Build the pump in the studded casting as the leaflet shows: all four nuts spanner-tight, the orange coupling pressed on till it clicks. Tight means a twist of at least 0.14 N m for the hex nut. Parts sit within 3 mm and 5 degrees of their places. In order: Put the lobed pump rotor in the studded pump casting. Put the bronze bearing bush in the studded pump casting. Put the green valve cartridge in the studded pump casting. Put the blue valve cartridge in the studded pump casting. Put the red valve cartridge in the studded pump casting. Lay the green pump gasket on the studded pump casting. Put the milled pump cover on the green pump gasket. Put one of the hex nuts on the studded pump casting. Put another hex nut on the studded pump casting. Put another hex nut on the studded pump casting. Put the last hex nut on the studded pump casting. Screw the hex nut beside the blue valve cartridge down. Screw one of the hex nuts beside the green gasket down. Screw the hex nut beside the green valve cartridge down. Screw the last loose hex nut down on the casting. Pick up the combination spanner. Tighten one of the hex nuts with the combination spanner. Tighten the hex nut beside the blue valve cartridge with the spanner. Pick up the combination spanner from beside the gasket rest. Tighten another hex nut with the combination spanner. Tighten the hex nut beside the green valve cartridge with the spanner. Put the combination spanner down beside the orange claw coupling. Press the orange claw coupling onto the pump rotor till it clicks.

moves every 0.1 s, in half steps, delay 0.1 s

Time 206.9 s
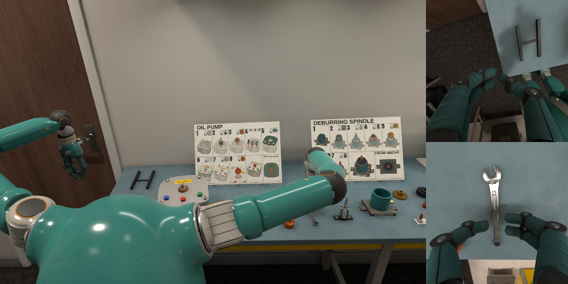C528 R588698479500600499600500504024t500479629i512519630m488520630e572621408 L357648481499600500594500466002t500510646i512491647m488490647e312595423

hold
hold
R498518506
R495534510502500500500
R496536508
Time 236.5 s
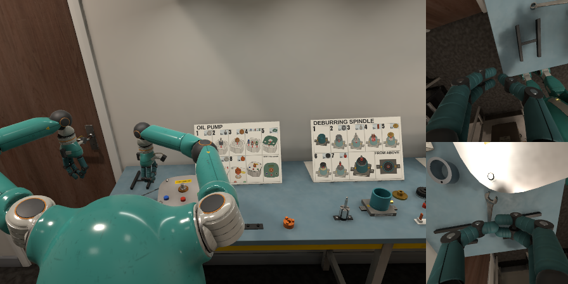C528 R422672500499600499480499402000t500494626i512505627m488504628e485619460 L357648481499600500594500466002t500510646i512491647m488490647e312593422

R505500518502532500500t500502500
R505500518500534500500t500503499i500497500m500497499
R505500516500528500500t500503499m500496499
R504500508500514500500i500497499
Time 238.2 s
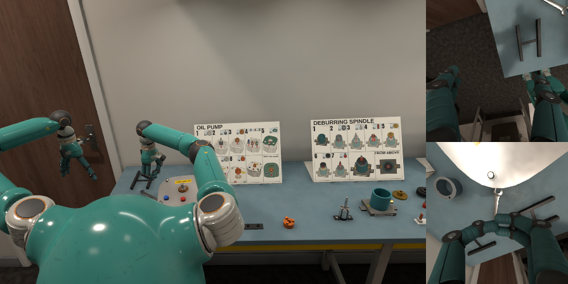C528 R423672505499600500453499412000t500494629i512504630m488503630e483619459 L357648481499600500594500466126t500576646i512426647m488427647e312593422

R504434500495506510500t500485501i500513500m500513500 Li500511499m500511499
R510438499487514523500t500485501i500516500m500517500 Lt500491499i500511499m500511499
R520452497478522535500 Lt500493500i500511500m500511500
R528464498476524541500 Lt500494499i500513500m500512500
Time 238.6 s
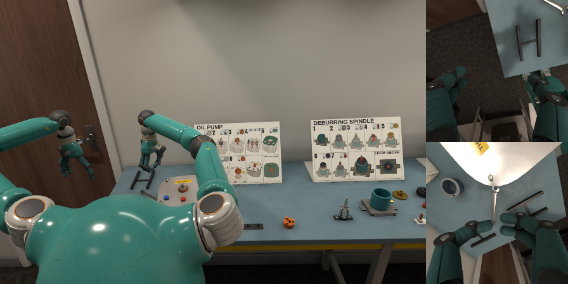C528 R424660505490599496449491414016t500482630i512515630m488514631e486614460 L357648481500600500594500466104t500562646i512441646m488440647e312593422

R534472496475526545500t500498500 L510502507500496500500t500494500i500513499m500512500
R536476494473526544500 L525504516500488500500t500493500i500512495m500512496
R540480494473526544500e587544491 L543508525500482500500t500492500i500513489m500512491
R542484495473526544500e589550483 L556510533500476500500t500492500i500513486m500513485
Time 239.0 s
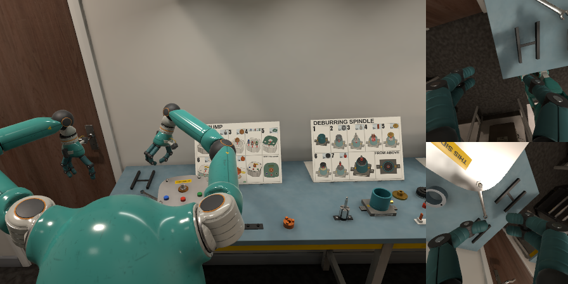C528 R430653504457589483442459430028t500477630i512522631m488522631e503621460 L359649483500600500595500470081t500554646i512456645m488455646e313593425

R543488493473526544500e584558477 L562510538500474500500t500491497i500511489m500511488
R543490491473526544500 L562512538500474500500t500491493i500510494m500510492
R543488491475526545500 L562512538500472500500t500490490i500510498m500510497
R543490491475526543500 L562512538500472500500t500487486i500506499m500511499
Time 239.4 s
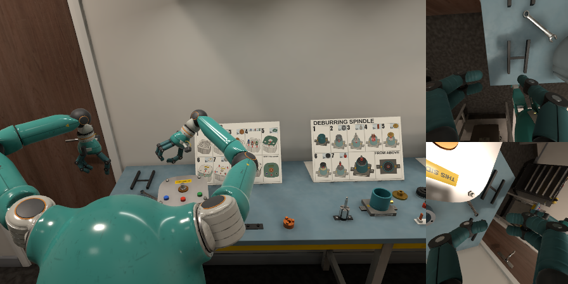C528 R439649502427565479449428453028t500477630i512522631m488522631e521633456 L372651491499600500599500488055t500543643i512471631m488470632e322594436

R543490491473526544500 L562510538502474500500t500489490i500505500m500505500
R541490490473526544500 L562510538502474500500t500491494i500505500m500505500
R541490490475528545500 L562512538500472500500t500494498
R541490490475526545500 L562512538500472498500t500495500e560498538
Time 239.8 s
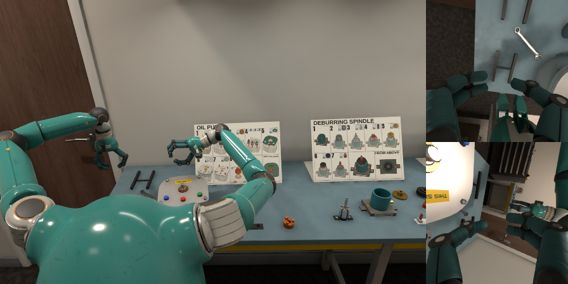C528 R448645500407534486469408478028t500477630i512522631m488522631e535648445 L386653499499600500600501509033t500529630i512478631m488479631e333595447

R539490490476524541500 L560514538500474498500t500492500e558502534
R539488490480520533500 L560518538502474500500t500494499i500502499m500502499
R529492492489512523500 L558528536502472500500t500497500i500500499m500501500
R512496497495506510500 L552536531500472500500t500498499i500503499m500503499
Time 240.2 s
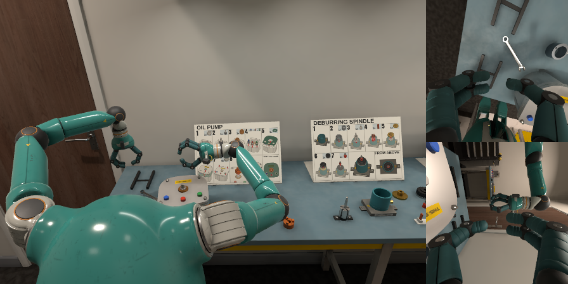C528 R457642499400505501495400498028t500477630i512522631m488522631e543662433 L399657508500600499595500530023t500522629i512481631m488481630e347596455

R500500500 L544548527500472500500t500494497i500506498m500506498
R498502500500500500500 L537558522502474500500t500499500i500499500m500499500
R498502500 L525566516502474500500i500498501
L515570511500472498500
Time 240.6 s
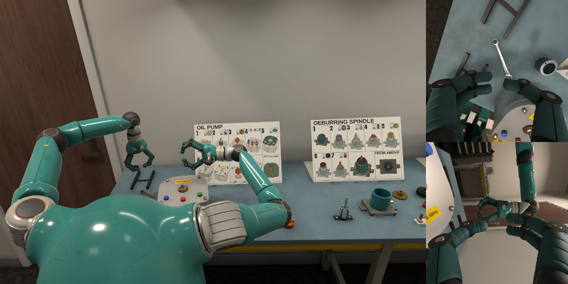C528 R458641498400500504500400500028t500477630i512522631m488522631e543664430 L409667514499600500587501549015t500517628i512485629m488485629e358602460

L508572506500472498500i500498501m500498501
L502572502502474500500
L500568500502476500500
L500564498500476500500
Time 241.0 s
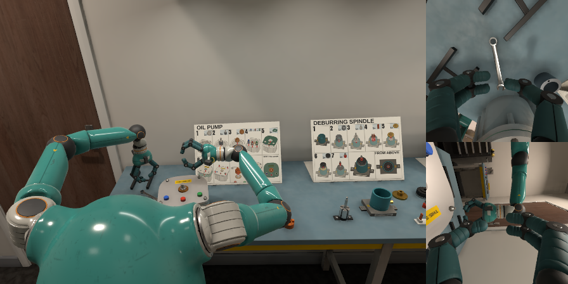C528 R458641498400500504500400500028t500477630i512522631m488522631e543664430 L412682515500600500575500566021t500519629i512482630m488481630e361610463

L500554500500478500500
L500544500500484500500
L500534500500488500500
L500522500500492500500
